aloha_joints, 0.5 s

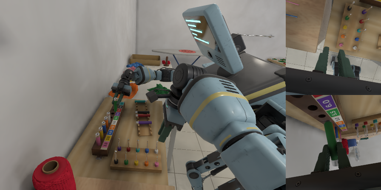R joints 105 40 -69 82 -59 53 -57, 635 -102 127, 19 86 -48, -98 17 -8, 16. L joints 151 61 -87 132 -74 98 -108, 395 251 225, 26 1 -97, 1 -100 -1, 21. Torso joints 345. Base. Camera 441 647 567, 5 -89 -45, -100 -8 4
[2.638, 1.071, -1.517, 2.305, -1.294, 1.702, -1.880, 0.19, 1.831, 0.702, -1.202, 1.426, -1.035, 0.923, -1.000, 0.15, 0.345, 0.000, 0.000, 0.000]

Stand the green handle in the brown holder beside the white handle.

[2.639, 1.071, -1.517, 2.305, -1.293, 1.702, -1.880, 0.19, 1.795, 0.625, -1.196, 1.335, -1.023, 0.846, -0.964, 0.00, 0.345, 0.000, 0.000, 0.000]
